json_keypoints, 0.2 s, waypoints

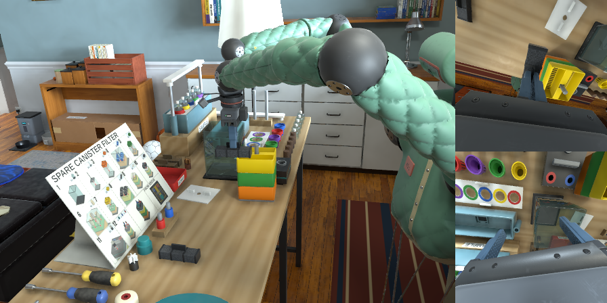R 640 -476 247, 0 0 -100, 0 100 0, 110. L 679 -122 238, 0 0 -100, -26 -97 0, 4. Base. Camera 755 1066 717, -4 -92 -39, -100 7 -5
{"right": {"points": [640.5, -476.1, 367.2, 640.3, -540.9, 247.1, 640.3, -410.9, 247.4]}, "left": {"points": [678.8, -121.8, 357.8, 676.2, -133.2, 237.7, 682.4, -110.2, 237.8]}, "base": [0.0, 0.0, 0.000]}

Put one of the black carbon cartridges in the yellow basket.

{"right": {"points": [640.6, -476.1, 367.1, 640.5, -541.0, 247.0, 640.5, -411.0, 247.2]}, "left": {"points": [647.4, -149.6, 377.8, 644.3, -159.0, 257.8, 650.3, -140.0, 257.8]}}
